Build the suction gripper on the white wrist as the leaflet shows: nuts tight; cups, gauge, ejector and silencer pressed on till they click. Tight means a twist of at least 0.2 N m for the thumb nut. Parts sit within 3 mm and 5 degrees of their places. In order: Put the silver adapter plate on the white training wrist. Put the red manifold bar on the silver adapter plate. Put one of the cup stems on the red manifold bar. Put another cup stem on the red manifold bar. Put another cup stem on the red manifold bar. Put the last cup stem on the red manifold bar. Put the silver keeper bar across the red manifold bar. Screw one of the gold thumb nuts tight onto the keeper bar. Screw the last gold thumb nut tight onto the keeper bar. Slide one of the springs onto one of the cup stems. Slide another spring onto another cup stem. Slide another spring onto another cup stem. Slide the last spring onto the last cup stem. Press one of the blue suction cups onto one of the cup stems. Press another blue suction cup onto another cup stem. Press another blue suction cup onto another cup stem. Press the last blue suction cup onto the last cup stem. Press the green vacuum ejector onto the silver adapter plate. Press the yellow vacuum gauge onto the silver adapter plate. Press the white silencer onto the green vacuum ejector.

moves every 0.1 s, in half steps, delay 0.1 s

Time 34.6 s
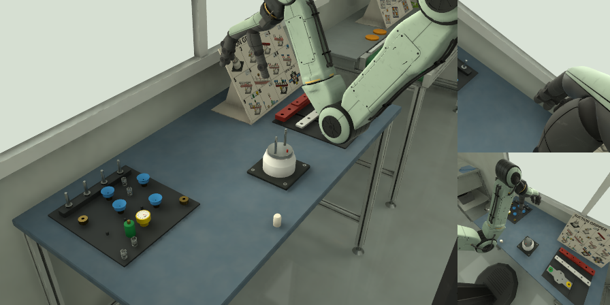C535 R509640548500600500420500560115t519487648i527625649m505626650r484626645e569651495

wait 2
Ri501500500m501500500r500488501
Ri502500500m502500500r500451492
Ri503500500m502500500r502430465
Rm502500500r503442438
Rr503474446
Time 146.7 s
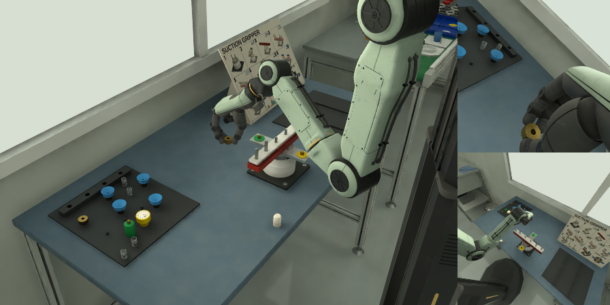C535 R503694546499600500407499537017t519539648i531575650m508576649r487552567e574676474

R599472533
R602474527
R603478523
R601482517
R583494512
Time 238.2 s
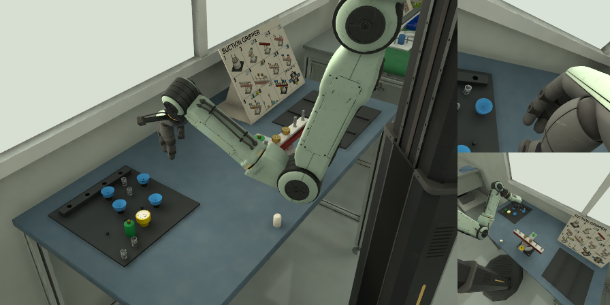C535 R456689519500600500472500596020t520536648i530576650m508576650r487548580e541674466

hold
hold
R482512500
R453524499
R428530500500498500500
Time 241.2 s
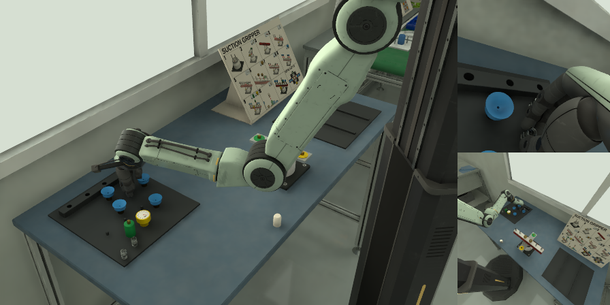C535 R423724518500600500469500595007t520542649i531568650m508568650r487548579e521667469

Rt500505499i499497499m500496499r500500496
R501496501r500500497
R504476502r500500497
R511452503r500501497
R532436512
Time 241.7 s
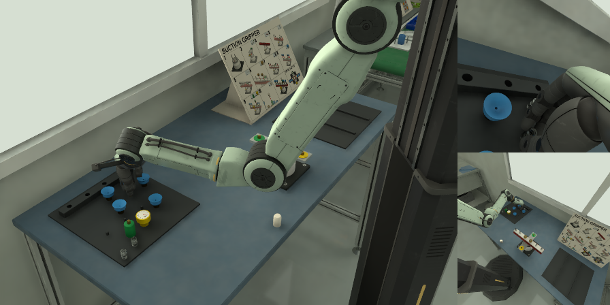C535 R424720518499600500469500595006t520542649i530567650m508567650r487548573e522667469

R557430522
R576436529499498499500
R589444534
R594454537499498499500
R595458538
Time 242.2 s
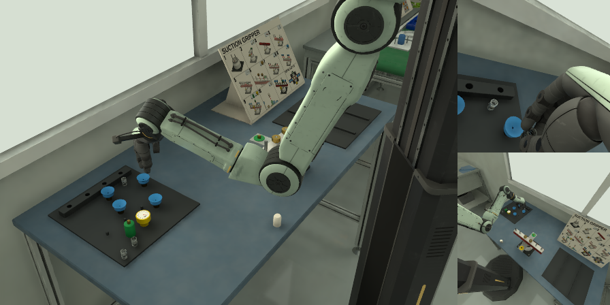C535 R443703525499600500468500595006t520542649i530567650m508567650r487549572e536672469

R597462540501498499500
R595464541
R595466541
R598466541499498499500
R598468541
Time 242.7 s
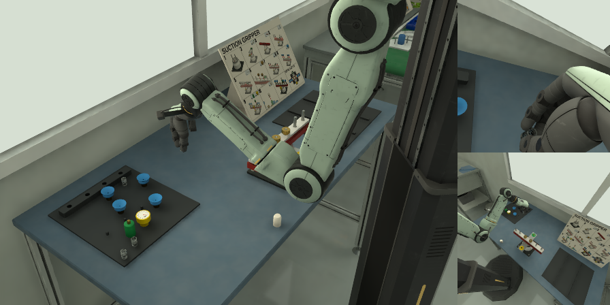C535 R469693536499600500466500594006t520542649i530567650m508567650r487549572e550675467

R597472543
R598474544500500497500
R598476544500498497500
R598478544501498499500
R599480546
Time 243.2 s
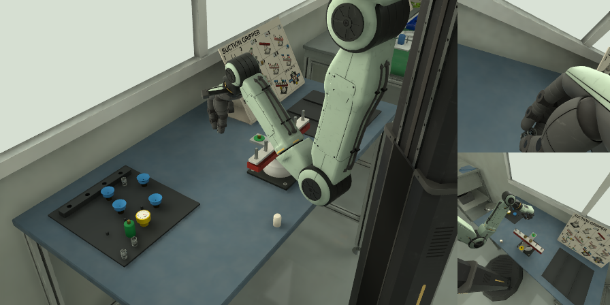C535 R496685548499600499464500593006t520542649i530567650m508567650r487549572e557676466

R598482544
R599486546500498497500
R598488547
R598490547
R599492546501500499500
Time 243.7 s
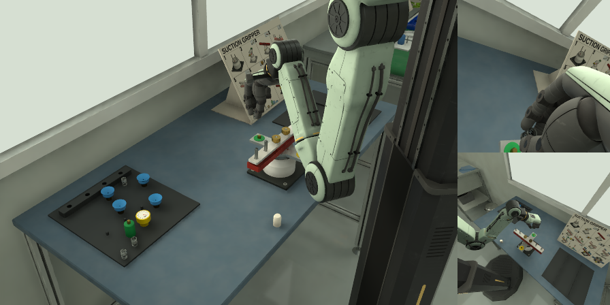C535 R524681561499600499463500593006t520542649i530567650m508567650r487549572e559675470

R599492546501498499500
R601498544
R597502543
R583510536
R563516529500498497500
